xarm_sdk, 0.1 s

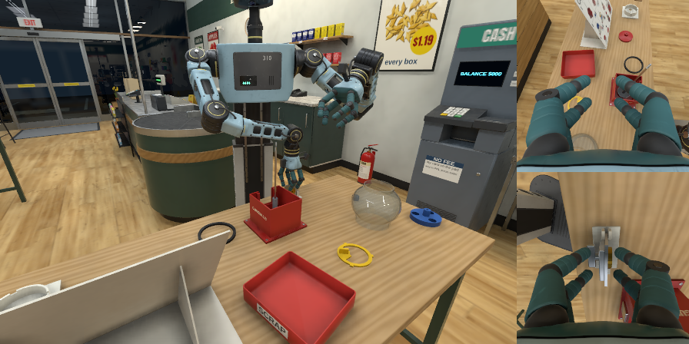R 271 111 64, 0 0 -100, 92 39 0, 31, tips 19 -24 131, 19 24 131, -19 24 131, -19 -24 131. L 513 150 385, 36 -63 -69, -87 -50 1, 33, tips 19 25 131, 19 -25 131, -19 -25 131, -19 25 131. Base. Camera 1190 -167 519, -91 14 -38, 16 99 -1
right.set_servo_cartesian([271.0, 110.9, 64.4, 179.9, 0.3, 113.2])
right.set_gripper_position(239)
right.move_thumb(18.6, -23.9, 131.4)
right.move_index(18.6, 23.8, 131.0)
right.move_middle(-18.6, 23.7, 131.0)
right.move_ring(-18.6, -23.7, 131.0)
left.set_servo_cartesian([512.9, 150.4, 385.0, 179.6, -46.7, -59.7])
left.set_gripper_position(252)
left.move_thumb(18.6, 24.8, 131.1)
left.move_index(18.6, -24.5, 131.0)
left.move_middle(-18.6, -24.7, 131.0)
left.move_ring(-18.6, 25.2, 130.8)
base.move(0.0, 0.0, 0.0)

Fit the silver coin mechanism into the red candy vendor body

right.set_servo_cartesian([271.0, 110.9, 64.9, 179.9, 0.3, 113.2])
right.set_gripper_position(162)
right.move_thumb(18.6, -17.9, 131.4)
right.move_index(18.6, 18.8, 131.0)
right.move_middle(-18.6, 18.7, 131.0)
right.move_ring(-18.6, -18.7, 131.1)
left.set_servo_cartesian([512.9, 150.3, 385.1, 179.6, -46.7, -59.7])
left.move_thumb(18.6, 24.2, 130.8)
left.move_index(18.6, -24.8, 131.0)
left.move_middle(-18.6, -24.6, 131.0)
left.move_ring(-18.6, 25.1, 130.8)
base.move(-0.1, -0.2, 0.0)
